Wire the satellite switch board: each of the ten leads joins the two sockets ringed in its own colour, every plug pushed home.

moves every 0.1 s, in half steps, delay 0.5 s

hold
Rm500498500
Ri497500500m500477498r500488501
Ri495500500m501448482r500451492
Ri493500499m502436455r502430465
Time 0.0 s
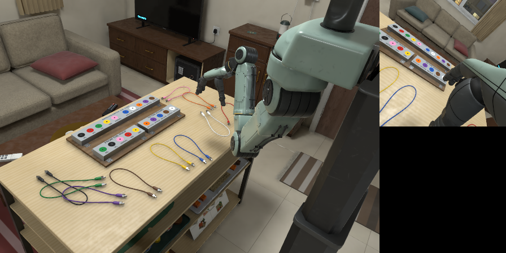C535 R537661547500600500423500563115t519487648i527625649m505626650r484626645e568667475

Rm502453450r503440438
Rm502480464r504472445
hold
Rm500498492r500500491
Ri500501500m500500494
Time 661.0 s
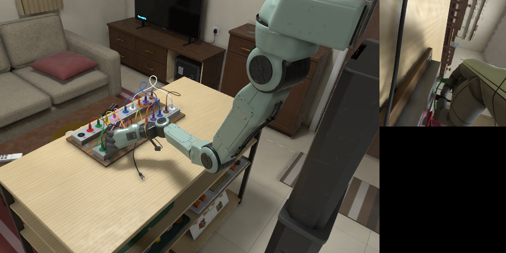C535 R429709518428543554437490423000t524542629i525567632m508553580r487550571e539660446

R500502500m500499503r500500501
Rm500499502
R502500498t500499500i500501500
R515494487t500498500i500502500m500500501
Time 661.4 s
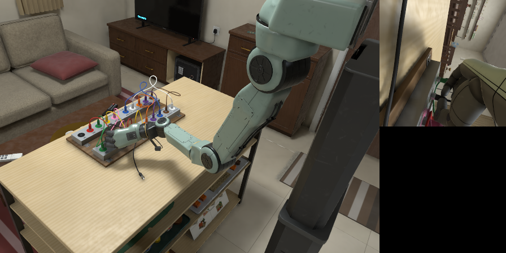C535 R430709518428543554437490423000t523541629i525570630m508552585r487549577e539660446

R529486476
R540472468
R542460466
R538464466
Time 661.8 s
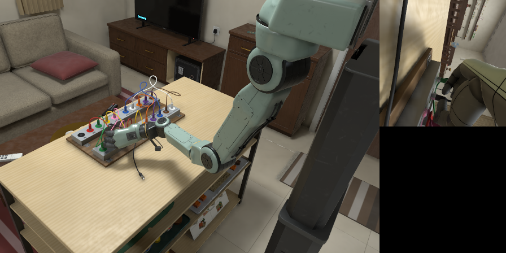C535 R430709518428543554437490423005t522539628i524574630m508553589r487548580e539660446

R532474472498500498500
R523488481490500491500
R513498491483502485500
R506502494477502479500
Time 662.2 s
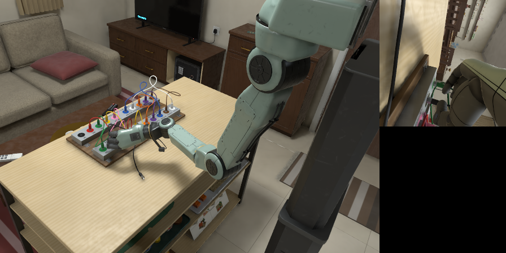C535 R435706513428543554437490423007t522537628i524575630m508553590r487548580e545663440

R506504494475502477500
R510506493473502474500
R513508491473502474500
R513508491473502474500
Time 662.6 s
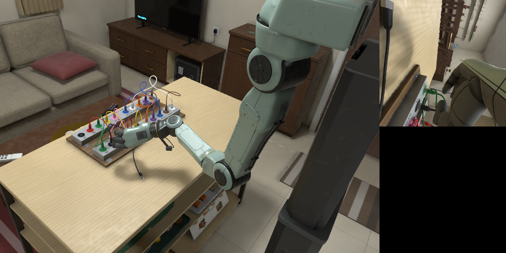C535 R443700507429547553436490424008t522537628i524575630m508553590r487548580e550665432

R513510491473502474500
R513512491473502474500
R513512491473502474500
R513512489473502474500
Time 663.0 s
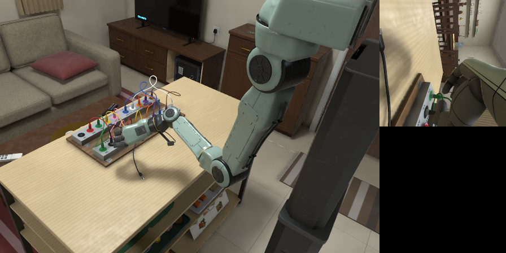C535 R445702505440567544433488427008t522537628i524575630m508553590r487548580e548664436

R511510489473502474500
R511510491473502474500
R513512491473502474500
R513514489473502474500
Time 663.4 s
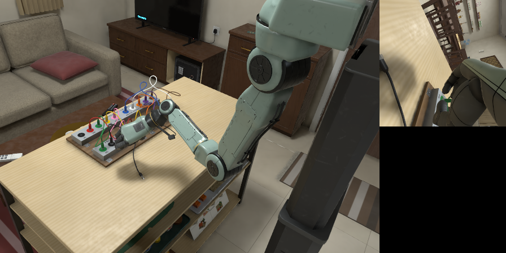C535 R449705502455585529429487431008t522537628i524575630m508553590r487548580e544662441

R513512489473502474500
R513512489473502474500
R513512491473504474500
R513512491473504474500
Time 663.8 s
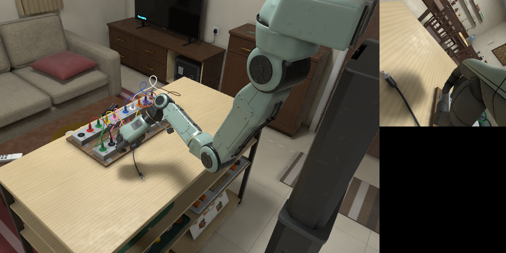C535 R452708499473596511425487435008t522537628i524575630m508553590r487548580e538660448

R513512489473502476500
R513514489475502477500
R515514491475502475500
R513512489473502474500
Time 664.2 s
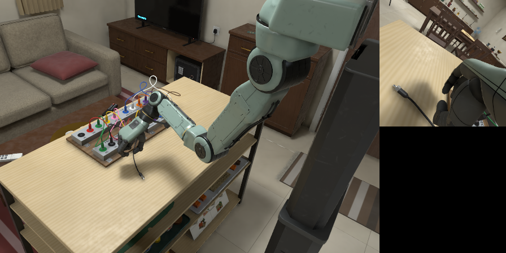C535 R456711496492599491422489438008t522537628i524575630m508553590r487548580e533656455

R513512491475502477500
R510510493481502481500
R508506494487502487500
R504502496492500494500
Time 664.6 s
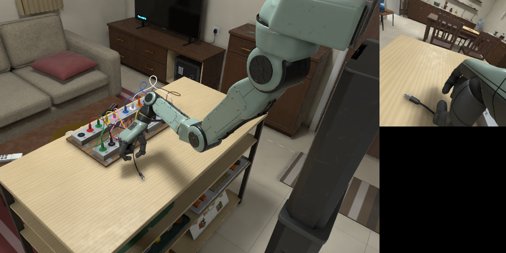C535 R460714492511595472419492442008t522537628i524575630m508553590r487548580e527651463

R500500498498500498500
hold
R500500500
R502502498
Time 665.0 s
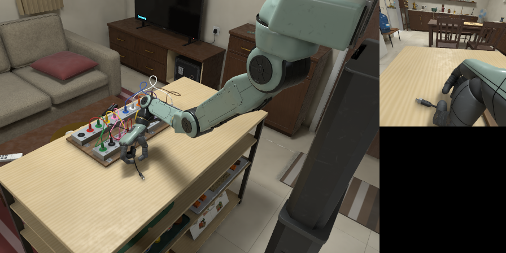C535 R463716489526585455417496445008t522537628i524575630m508553590r487548580e520643472

R511514487500504500500
R520526473500508500500
R524532465502508500500
R522534467502508500500
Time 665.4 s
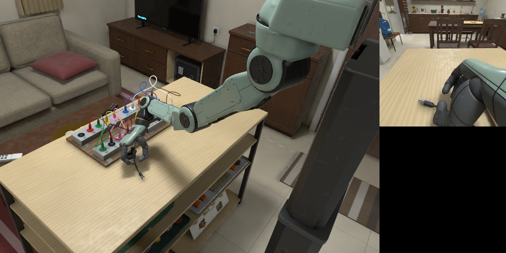C535 R464716489529583452417497445008t522537628i524575630m508553590r487548580e518640474

R515530475500506500500
R509524486
R504522496500502500500
R502522498
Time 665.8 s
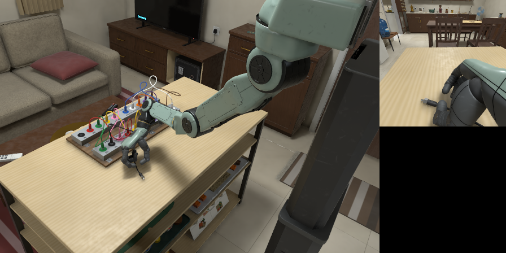C535 R466719486527583451415497447008t522537628i524575630m508553590r487548580e522645469

Rt500500501
R502512498500500498500t499501501i500498500
Rt499504501i500495500
hold
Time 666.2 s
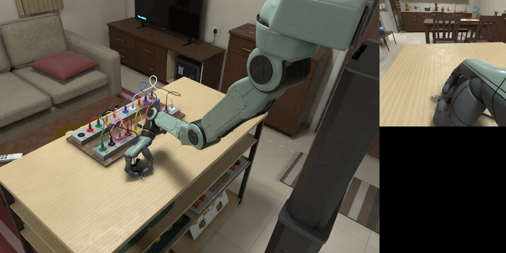C535 R469726480525583450413497451008t522537628i524575630m508553590r487548580e527650463

Ri501495500
Ri500495500
Rt498502501i500495500
Rt498499500i500498499
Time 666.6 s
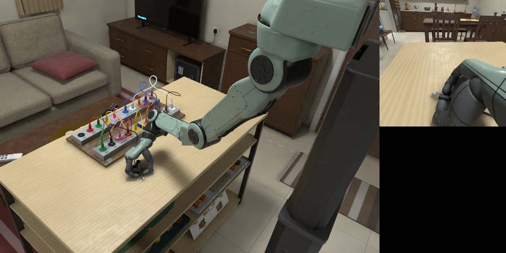C535 R469727481524584451413497451007t523538628i524575630m508553590r486549580e527650464

Rt499504498i501494497m500500497r500500497
Rt499509497i502490495m500499496r500500496
Rt500511496i502489495
Rm500500496r500500496
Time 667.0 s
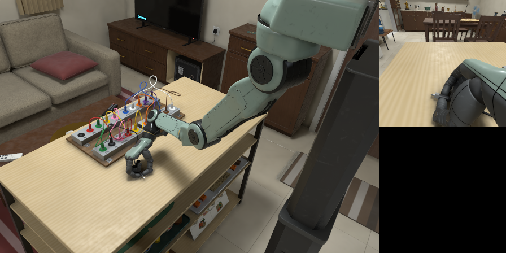C535 R469727481524584452413497451001t524541628i524569631m508553590r486549580e527650464

R502504496m500500496
R502494496m500500496r500500497
R502486496m500500496r500501497
R500476498t500509496i502492495m500500496r500501497
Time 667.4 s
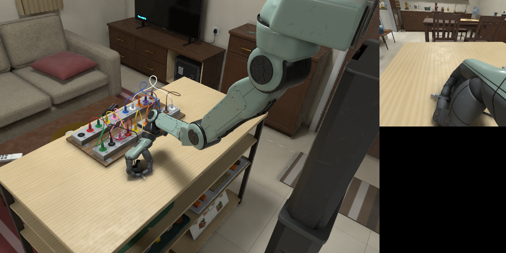C535 R469727481524584452413497451000t524541627i525567630m508552587r486549578e527650464

R500470500t500505498i501495497m500500496r500501497
R500472500t500504498i501496498m500500497r500501497
R500484500m500501497r500501497
Rr500501497
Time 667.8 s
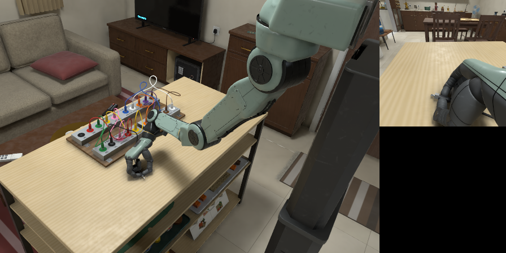C535 R469727480525584451413497451000t523542628i525566630m508552583r486549574e527651463

Rm500502499r500501498
hold
R498496500
R490480497504500500500
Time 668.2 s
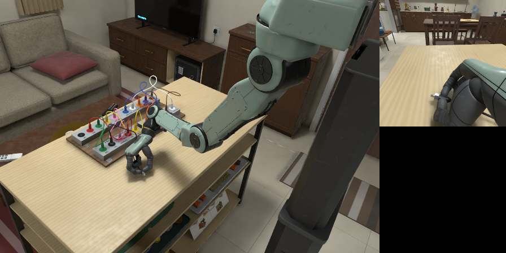C535 R469721480525583451413497451000t523541628i525567630m508552578r486550570e529652461

R480460495510502499500
R474440491516504499500
R471428488518504499500t500506497i500495497
R469422488520506499500t501508497i501493497
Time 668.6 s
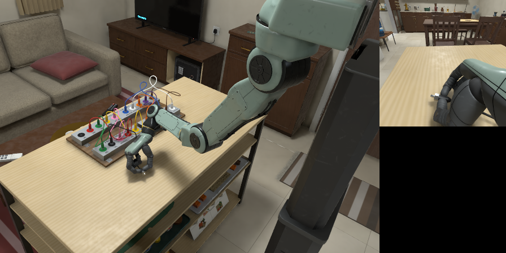C535 R469721480525583451413497451000t523541628i525567630m508554576r486552567e529652461

R465416488522508499500t501509496i502492496
R459408488526508499500t501511495i502491495
R453406489528510500500i502490495
R448408493528510502500t501512495i501489495
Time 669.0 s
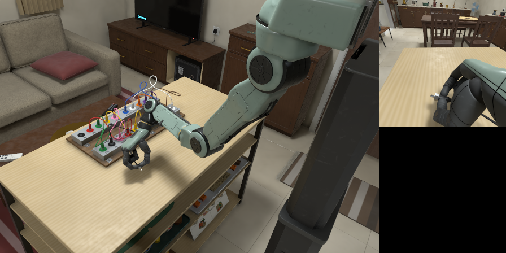C535 R466712480525587456412501453000t523541628i525567630m508554576r486552567e530654456

R442412501528510502500
R436416506530512504500i501490495
R429422510530514504500
R425428514530512504500t501509495i501492496
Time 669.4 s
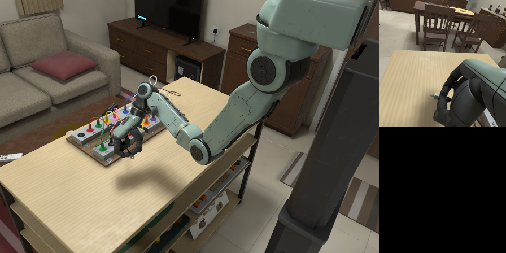C535 R458694478523593472410510459000t523542628i526566630m508554576r486552567e529656451

R423432518530512506500t501506497i501496498m500500499
R421438524528514508500
R418444527528514508500t501508496i501494497
R418450533530512506500t501509496i501493496
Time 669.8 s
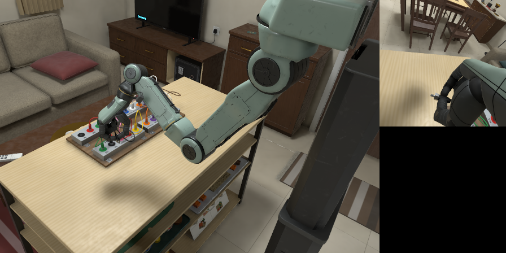C535 R445674478520598492406517470000t523542629i525566631m508554576r486552567e521653450

R418456541532512506500t501510495i501492495m500500501
R419464550534514508500t501511495i502491495
R424476562534514508500t501512494i502490494
R430486572532514506500i502490495
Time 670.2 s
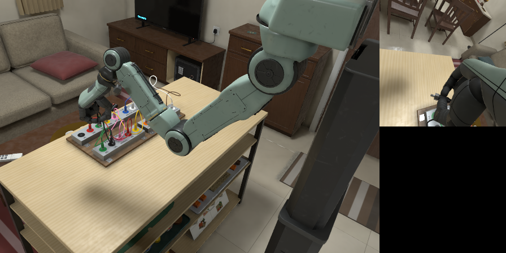C535 R428659483517598511403519484000t523542629i525567631m508554575r486552567e507646451

R439496583532514506500
R447506589532514506500
R455514592532514506500
R461522588534512506500
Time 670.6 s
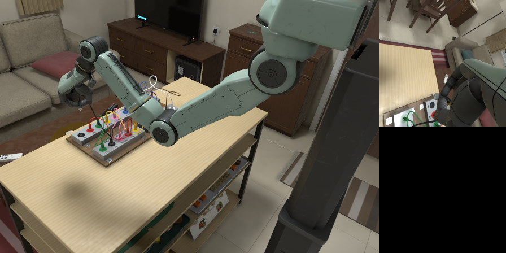C535 R407648495515593534401516500000t523542629i525566631m508554576r486552567e492635450

R468534576534510506500
R475544555530508506500
R486552527524506503500
R498550508516502501500
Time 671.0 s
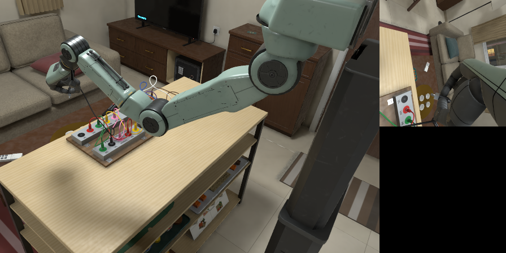C535 R395647511518585550402513513000t523542629i525566631m508554576r486552567e487628452

R502530500
Rt501509495i501492496m500500499
Rt501508496i501493497
R502502500502500500500t501505497i501496498
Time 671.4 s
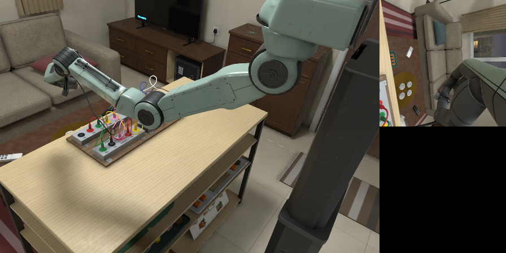C535 R388652528520572566403505524000t523542629i525566631m508554576r486552567e483624453

hold
hold
hold
hold
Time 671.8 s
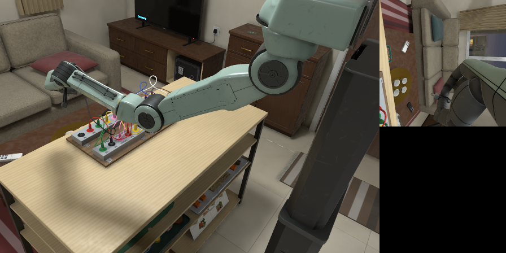C535 R387658529521568571403503526000t523542629i525566631m508554576r486552567e484625451

Re498504502
Re498510502
Re498514502
R500498500e496516502
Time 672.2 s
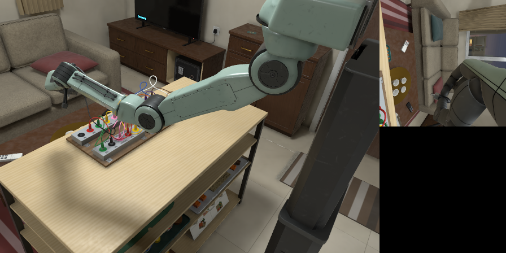C535 R387659529521567571403503526000t524542628i525567631m508554575r486552567e484626451

Re496518502
Re494522504
Re494524504
Re494526504
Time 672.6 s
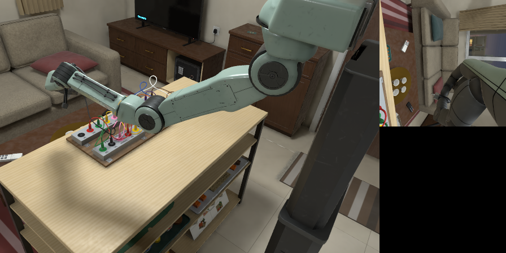C535 R387659529521567571403503526000t524542628i525567631m508554575r486552567e484627451

Re492526504
R500498500e492526504
Re492526504
Re492526504
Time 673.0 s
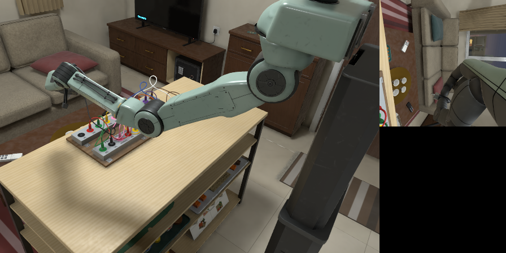C535 R387659529521567571403503526000t524542628i525567631m508554575r486552567e484631451

Re490524503
Re490524503
Re490524503
Re490524503
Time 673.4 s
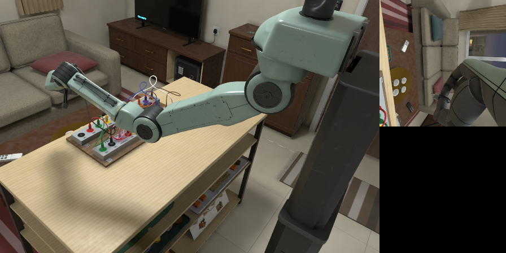C535 R387659529521567571403503526000t524542628i525567631m508554575r486552567e482637452

Re490522505
R500500500e490522505
Re490522505
Re490520503
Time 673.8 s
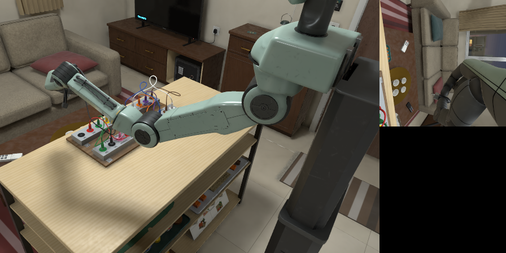C535 R387658529521567571403503526000t524542628i525567631m508554575r486552567e481643452

R500500500e492514504
Re496508502
Re496504502
hold
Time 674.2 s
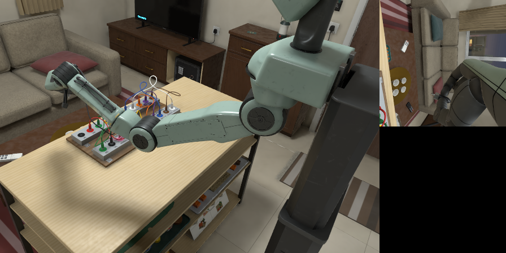C535 R387659529521567571403503526000t524542628i525567631m508554575r486552567e479649453

hold
hold
R502520496504502500500
R502542494508504500500
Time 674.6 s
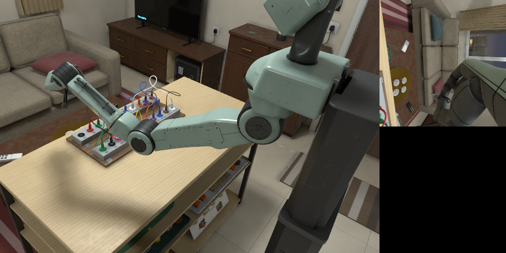C535 R387659529521567571403503526000t524542628i525567631m508554575r486552567e477652454

R503558490512506501500i501494497m500500501
R503564488514506501500t501505498
R505568488514506501500
R505568488514506501500
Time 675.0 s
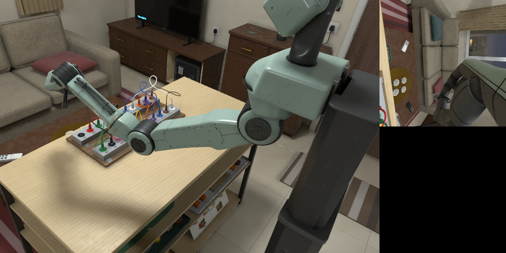C535 R387659529521567571403503526000t524542628i525567631m508554575r486552567e477652454

R505568488514506501500
R505568488516506501500t500505498i501495497
R503566486516506501500t500506498i501494497
R503566488514506501500t500505498i501495497
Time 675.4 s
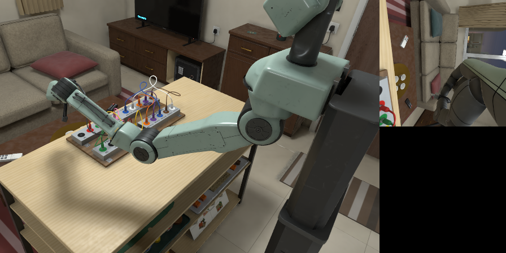C535 R388670527523561575405500530000t524542628i525567631m508554576r486552567e480659449

R503556490512504501500t501506497i501494497
R502544492510502501500t501508496i501493496
R502522496t501509496i501492496
Rt501510496i502491495
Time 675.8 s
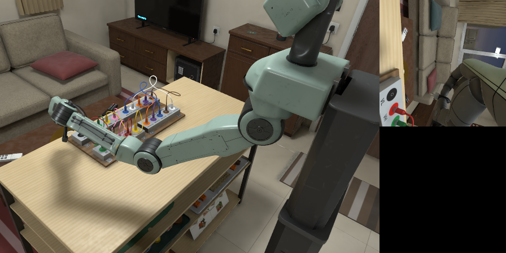C535 R389684525527553580406496534000t524542628i525567631m508554576r486552567e484666445

Rt501508496
Rt500505498i501495498m500500499
R500502502
R502516506502498496500i500495497
